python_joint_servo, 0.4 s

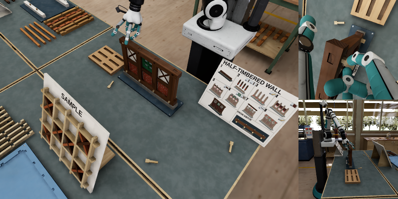R joints 50 7 130 -151 -32 -37, 396 -301 299, 35 -1 -94, -75 60 -29, 69, tips 0 -94 145, 11 -6 144, -13 -16 94, -9 9 144, -103 -34 136. Torso joints 794. Base. Camera 1017 441 1007, -43 -41 -81, -68 73 -1
arm.servo_j([0.875, 0.130, 2.266, -2.635, -0.561, -0.641])
arm.gripper.move(0.069)
arm.move_thumb(0.000, -0.094, 0.145)
arm.move_index(0.011, -0.006, 0.144)
arm.move_middle(-0.013, -0.016, 0.094)
arm.move_ring(-0.009, 0.009, 0.144)
arm.move_little(-0.103, -0.034, 0.136)
torso.move(0.794)
base.move(0.000, 0.000, 0.000)

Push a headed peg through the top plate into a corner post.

arm.servo_j([0.856, 0.145, 2.244, -2.640, -0.560, -0.616])
arm.gripper.move(0.054)
arm.move_index(0.002, 0.000, 0.138)
arm.move_middle(-0.013, -0.017, 0.094)
arm.move_ring(-0.001, 0.002, 0.138)
arm.move_little(-0.103, -0.033, 0.136)
